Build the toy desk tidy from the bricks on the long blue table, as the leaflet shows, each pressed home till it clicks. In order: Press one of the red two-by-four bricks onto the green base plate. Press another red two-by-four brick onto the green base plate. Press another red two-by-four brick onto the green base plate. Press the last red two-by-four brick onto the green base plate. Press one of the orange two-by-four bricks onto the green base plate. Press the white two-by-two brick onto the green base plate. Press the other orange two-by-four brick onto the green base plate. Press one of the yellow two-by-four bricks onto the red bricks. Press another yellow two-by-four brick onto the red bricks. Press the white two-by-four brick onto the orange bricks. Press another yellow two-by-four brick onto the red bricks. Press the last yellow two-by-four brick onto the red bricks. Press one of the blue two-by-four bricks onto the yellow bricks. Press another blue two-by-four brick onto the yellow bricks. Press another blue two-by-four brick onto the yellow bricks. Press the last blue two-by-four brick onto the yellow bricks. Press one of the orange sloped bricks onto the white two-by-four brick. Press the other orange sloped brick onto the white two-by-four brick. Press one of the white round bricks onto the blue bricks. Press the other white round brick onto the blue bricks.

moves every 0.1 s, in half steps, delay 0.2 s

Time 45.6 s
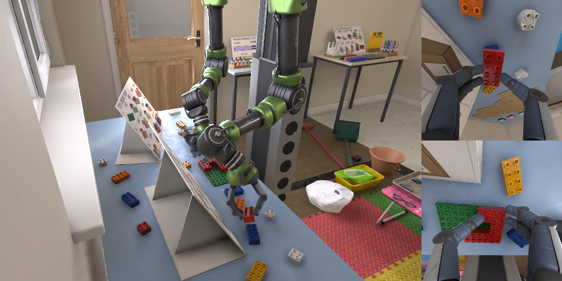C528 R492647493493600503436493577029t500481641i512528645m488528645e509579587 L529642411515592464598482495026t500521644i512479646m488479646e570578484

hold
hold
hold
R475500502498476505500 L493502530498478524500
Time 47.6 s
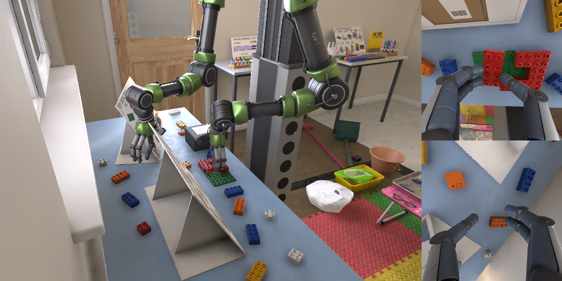C528 R435641480486593465474463411046t500468645i512531646m488531646e491579552 L508647482502600493466507594026t500521644i512479646m488479646e597569468

R439512481537400504500
R445522500534398505500 L501500504
R453530512530400507500
R462532517523412507500
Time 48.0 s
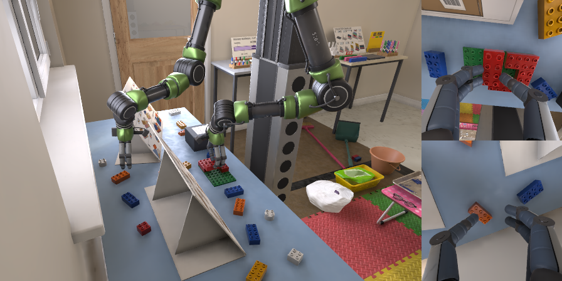C528 R423641473498598483530484406046t500468645i512531646m488531646e479572535 L507647485501600496457504590026t500521644i512479646m488479646e597568465

R472530518518430504500
R485520511510456503500
Lt500481493i500518494m500518494
hold
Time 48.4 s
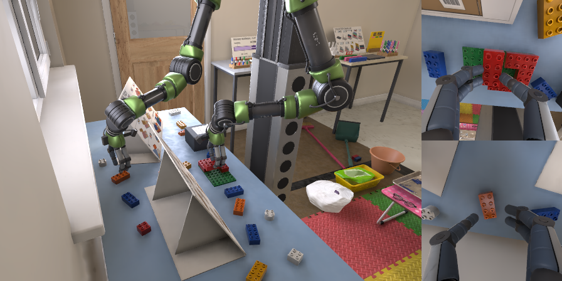C528 R416646475501600498574498433046t500468645i512531646m488531646e477570532 L507647485501600496457504590026t500521644i512479646m488479646e597568465

hold
hold
hold
hold
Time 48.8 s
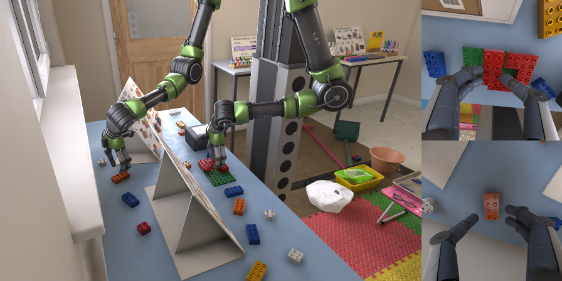C528 R415648476500600500580500440046t500468645i512531646m488531646e478570533 L507647485501600496457504590026t500521644i512479646m488479646e597568465

R501500504 L503500503
hold
hold
R503498503
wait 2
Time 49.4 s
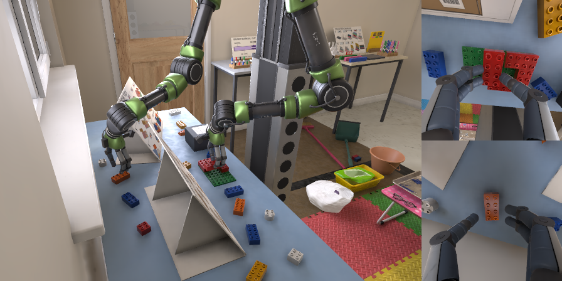C528 R415648476500600500580500440046t500468645i512531646m488531646e478570533 L508648485501600496457504590026t500521644i512479646m488479646e598568464

hold
L501514510
L501528516502500499500
L501536516
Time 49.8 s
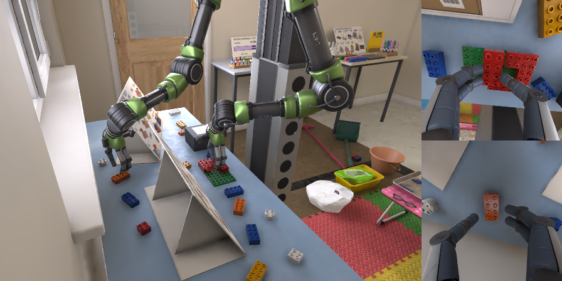C528 R415648476500600500580500440046t500468645i512531646m488531646e478570533 L508648485501600496457504590026t500521644i512479646m488479646e598568464

L502530512
L500518506
L501508504
hold
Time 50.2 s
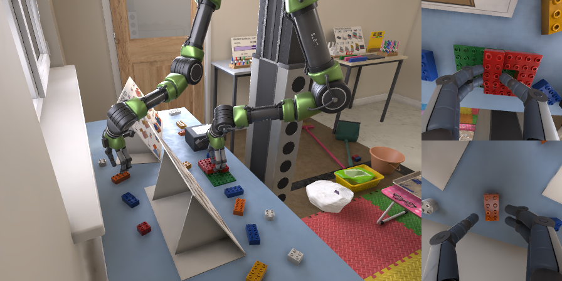C528 R415648476500600500580500440046t500468645i512531646m488531646e478570533 L508653487501600497457503590026t500521644i512479646m488479646e596569463

hold
R501522502500506500500 L501502504
R501542502500512500500t500505499i500497499m500497499 L502504506
R501554502t500503500i500497500m500497500 L502508506
R499546503t500505499i500496499m500496499 L501510504
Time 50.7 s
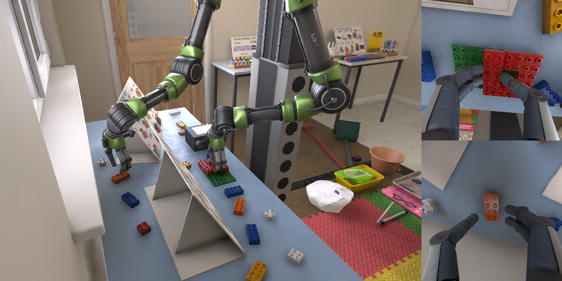C528 R415649476500600500580500439046t500468645i512531646m488531646e478570533 L508654488501600497457503590026t500521644i512479646m488479646e595569462

R501530502t500511498i500491499m500491499 L501512502
Rt500504501i500496501m500496501 L500516500
Rt500503501i500497501m500497501 L500518500501500497500
Rt500499501i500500501m500500501 L500522500t500486495i500514495m500514495
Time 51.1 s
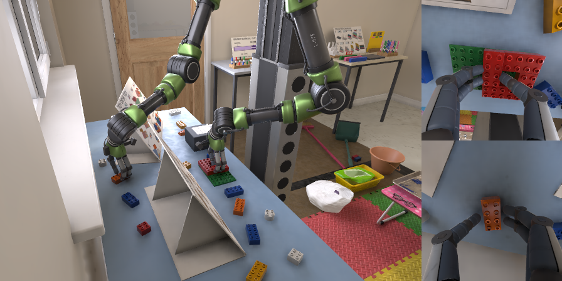C528 R415657476500600500577500436035t500474644i512526646m488526646e475568529 L508655488501600497457503590026t500521644i512479646m488479646e595570462

Rt500509497i500493498m500493498 L500512500502500499500t500495499i500505499m500505499
Rt500517493i500487496m500487496 L502500499503500503500t500501500i500499500m500499500
Rt500520492i500484495m500484495 L502494499504500505500t500502500i500498500m500498500
Ri500485495m500485495 L502488499i500499500m500499500
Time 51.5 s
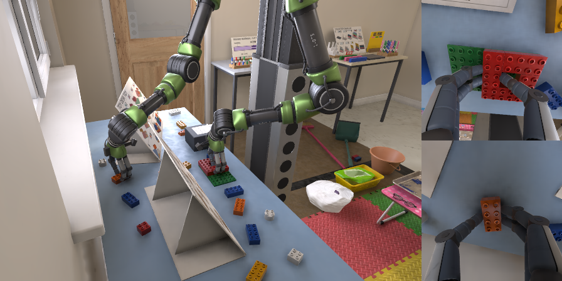C528 R415657476500600500577500436029t500477645i512523646m488523646e475567529 L508656488502600498457503590026t500521644i512478646m488478646e594570463

Rt500519493i500483494m500483494 L501470502t500501500i500498500m500498500
L498454505503500501500t500502500i500498500m500498500
L477464519513500506500i500497500
L457486529522500509500t500503500m500498500
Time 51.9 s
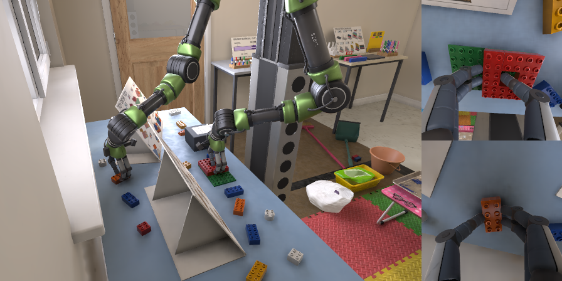C528 R415657476500600500577500436026t500480644i512523646m488522646e475568529 L508654488500600500457500590031t500524644i512476646m488476646e596569464

L457506528520500510500t500502501
L474514517t500502501
L492516507
L501520502
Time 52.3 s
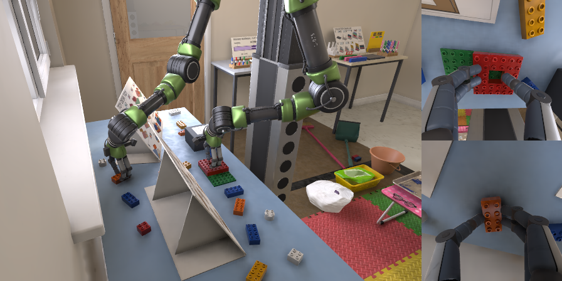C528 R415657476500600500577500436026t500480644i512522646m488522646e475568529 L502651492496600509457490590036t500527644i512474646m488474646e594570466

L501522502m500500501
L501526502
R499500503 L501526504i500499501m500499503
L501524504m500498504
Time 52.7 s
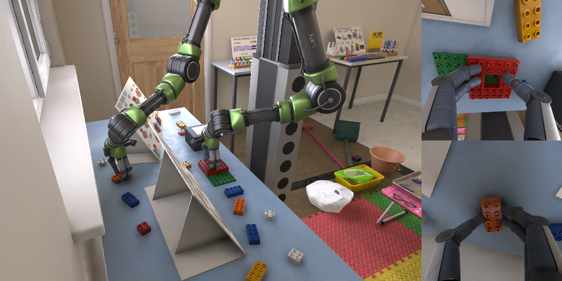C528 R415657476500600500577500436026t500480644i512522646m488522646e475567529 L501652492495599510457489590037t500528645i512474646m488474644e593571466

Li500497502m500497505
hold
Li500496503m500496506
hold
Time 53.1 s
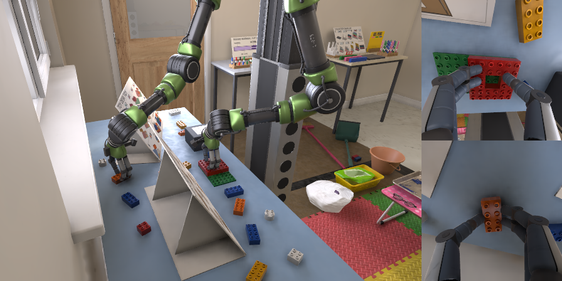C528 R415657476500600500577500436026t500480644i512522646m488522646e475567529 L501653492496599509457490590036t500528645i512475645m488475644e592571466

Li500495502m500495506
Li500494502m500495506
R496500501 Lm500494506
Li500493502
Lm500494506
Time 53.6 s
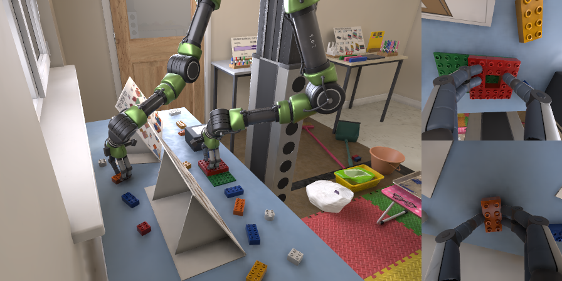C528 R415657476500600500577500436026t500480644i512522646m488522646e475567529 L501652492496600509457490590036t500528645i512475646m488475645e592571466

Li500493502m500493506
Li500493502
Lm500493506
Li500493501m500492506
R500492500 L501510504
R500480500t500518494i500483494m500483494 L501480504i500493501
R501460502 L502458493t500504500i500489500m500486505
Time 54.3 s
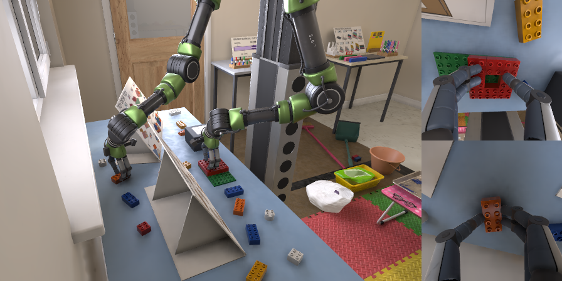C528 R415657476500600500577500436026t500480644i512522646m488522646e475567529 L501652492496600509457490590037t500528645i512474647m488474646e592571466

R503434503 L503444472501500502500i500495499m500487502
R511406507 L505444441496500499500i500500499m500498498
R523384513 L506458411490500497500i500504499m500505496
R541378520 L507476390488500496500m500507496
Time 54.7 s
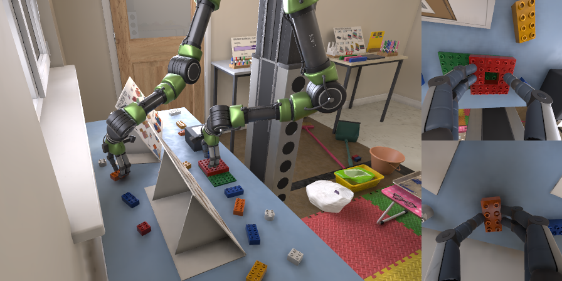C528 R414652476500600500577500436026t500479644i512522646m488522646e476569531 L501647491495599510457489590049t500530645i512465647m488463651e594570467

R561386530 L505490378487500494500
R583422539 L504496382487500494500
R602472550 L504500399490500495500
R601518548 L505500428492500494500
